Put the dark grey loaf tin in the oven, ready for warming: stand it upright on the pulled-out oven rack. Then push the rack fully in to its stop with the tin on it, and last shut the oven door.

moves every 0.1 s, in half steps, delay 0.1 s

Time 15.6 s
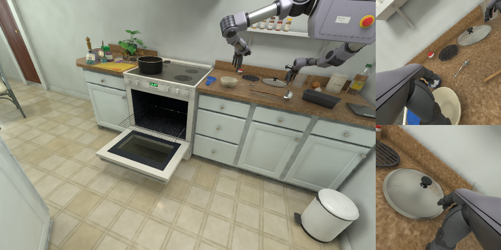C533 R740623636500600500536500593096t515488623i526605624m505606625r484606622l460602603e741547535 L614596614500600500464500407096t515512623i526395624m505394625r484394622l460398603e562517529

hold
B499503497
B497511489
B493522477
B490534466
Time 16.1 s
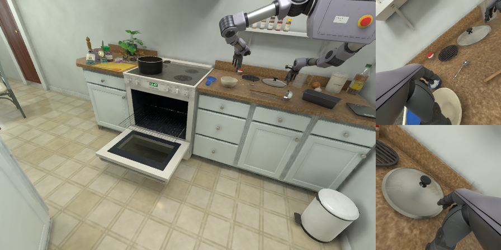C533 R741623634500600500539500592096t515488623i526605624m505606625r484606622l460602603e737547534 L614596617500600500461500408096t515512623i526395624m505394625r484394622l460398603e559517533

B488544456
B486551449
B485557442
B484563437
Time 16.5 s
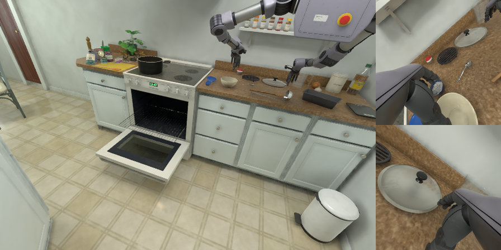C533 R740623628500600500552500585096t515488623i526605624m505606625r484606622l460602603e722547529 L611596630500600500448500415096t515512623i526395624m505394625r484394622l460398603e545517555

B484565435
B483564435
B484561438
B485557442
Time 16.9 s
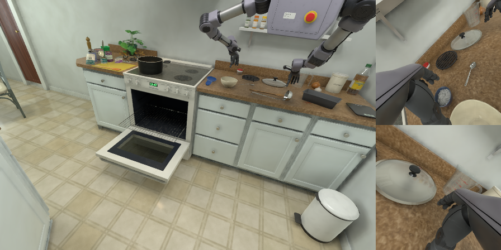C533 R738623620500600500568500574096t515488623i526605624m505606625r484606622l460602603e701547526 L612596647500600500432500426096t515512623i526395624m505394625r484394622l460398603e532517586

B487550449
B488544456
B491534466
B494523477
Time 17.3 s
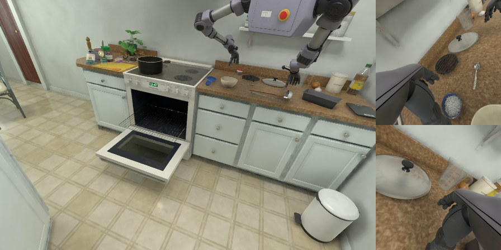C533 R735623615500600500577500564096t515488623i526605624m505606625r484606622l460602603e686547527 L614596659500600500423500436096t515512623i526395624m505394625r484394622l460398603e527517609

B497511488
hold
hold
hold
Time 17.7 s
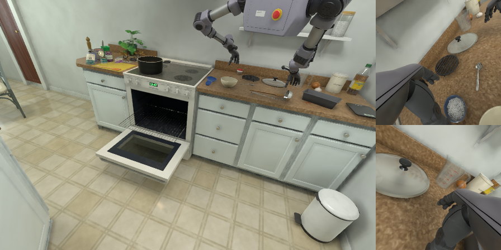C533 R735623614500600500578500562096t515488623i526605624m505606625r484606622l460602603e684547527 L615596660500600500422500438096t515512623i526395624m505394625r484394622l460398603e527517613

hold
R504496500502500499500
R535476500508504490500t500503501i500497501m500496500r500496500l501497501
R566454497515506482500t500507501i499493501m500493500r501493500l501495503
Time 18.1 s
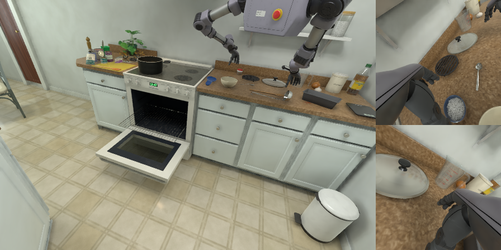C533 R738621614503600503579496561096t515488623i526605625m505605625r484605622l460601604e684548526 L615596660500600500422500438096t515512623i526395624m505394625r484394622l460398603e527517612

R579442488518508475500t500510501i499490501m500490500r501490500l501493503
R576442475521510473500t500511500i499490500m500489500r501490500l501494503
R568446461520514471500t500510500i499490500m500489500r501490500l501495502
R561450449518516473500t500510500i499490500m500489500r501490500l501494502
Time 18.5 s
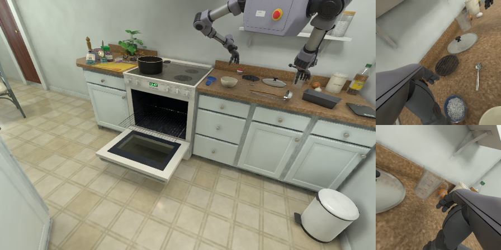C533 R755608610522596516580473553075t515502624i525592626m505592625r485592622l462594607e683553520 L615596660500600500422500438096t515512623i526395624m505394625r484394622l460398603e527517613

R549452433517518471500t500511500i499490500m500489500r501489500l502493502
R537456422517518471500t500511500i499490500m500490500r501489500l502491501
R523460414516518472500t500509500i500497500m500498500r500495500l502492501
R513460408516518472500t500499500m500499500r500499500l500498500
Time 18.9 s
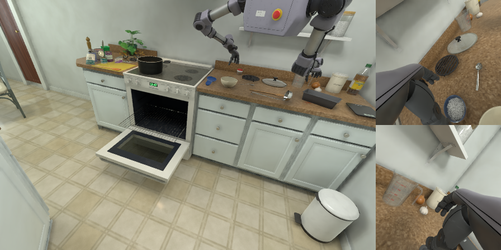C533 R764598595544587523578450538051t515514624i523580626m505581625r486580622l464583609e674562507 L615596660500600500422500438096t515512623i526395624m505394625r484394622l460398603e527516613

R499464402514516473500t499500500i500498500m500498500r500498500l500498500
R492468405512514477500t500506499i500495499r500498500l501496500
R493462415515514475500t501519497i499489499m500495499l501496500
R502454433518514473500t500501500i500499500m500499500
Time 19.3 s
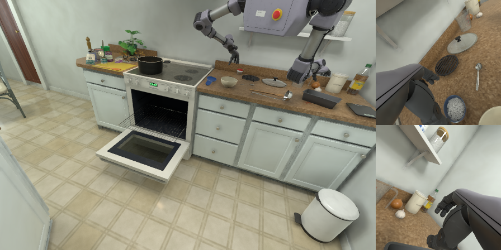C533 R764589575562574527570433523041t515521624i523576625m505578625r486579622l465579609e662567494 L615596660500600500422500438096t515512623i526395624m505394625r484394622l460398603e527516613

R513448441519514470500
R522446443520514471500
R527450444518514473500i500502500
R528456446518514473500
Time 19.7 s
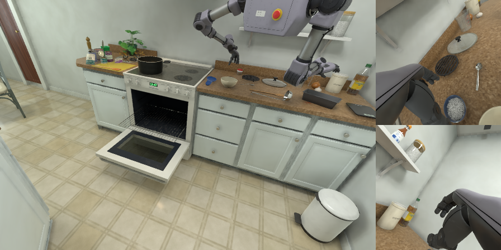C533 R769577563578555530556418506047t515516624i523578625m505578625r486579622l465579609e657568489 L615596660500600500422500438096t515512623i526395624m505394625r484394622l460398603e527517613

R525462452517510474500
R519466458514504477500
R514470466511500479500
R511476475511496479500
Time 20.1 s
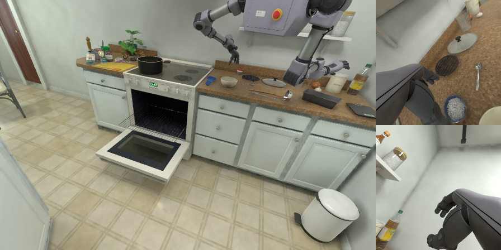C533 R773569554587538533542409495047t515516624i523578625m505578625r486579622l465579609e656568488 L615596660500600500422500438096t515512623i526395624m505394625r484394622l460398603e527517612

R503482486508490481500
R497486495504484484500
R498492497498482485500
R501496497494478487500
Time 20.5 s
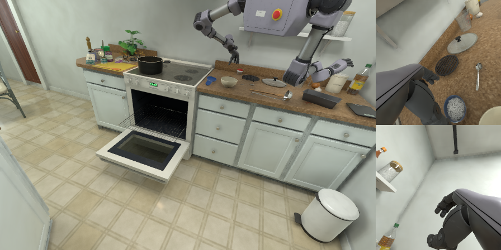C533 R773566552586526543531405497048t515516624i523578625m505578625r486579622l465579609e656568488 L615596660500600500422500438096t515512623i526395624m505394625r484394622l460398603e527517612

R502498496490474487500
R501500497485472490500
R502506499479474501500
R502514499476480510500
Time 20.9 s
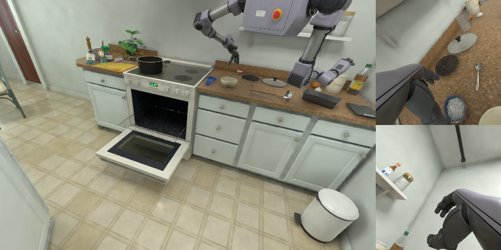C533 R774566552578528556525404513048t515516624i523578625m505578625r486579622l465579609e661569482 L615596660500600500422500438096t515512623i526395624m505394625r484394622l460398603e527517612

R502524499476488519500
R502534499476494526500
R503542501475498529500
R503548501476500531500
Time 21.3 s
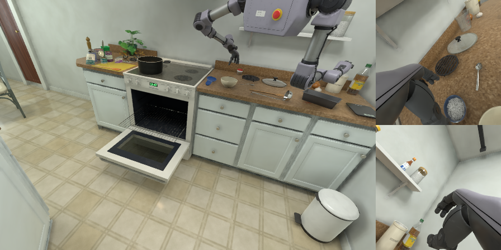C533 R774574552567551553540414532048t515516624i523578625m505578625r486579622l465579609e662569479 L615596660500600500422500438096t515512623i526395624m505394625r484394622l460398603e527517612

R502548503478500530500
R502550503476500531500
R502550503475500529500
R502548503475500529500
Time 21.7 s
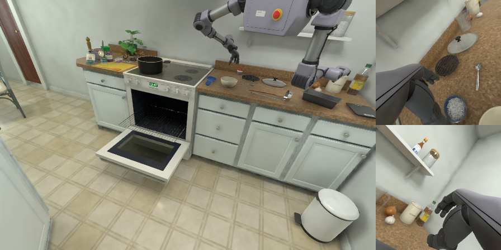C533 R774586552554573543557431545048t515516624i523578625m505578625r486579622l465579609e664569481 L615596660500600500422500438096t515512623i526395624m505394625r484394622l460398603e527517612

R504544502476500531500
R504536502476500531500
R504526502475500529500
R505518504477500528500
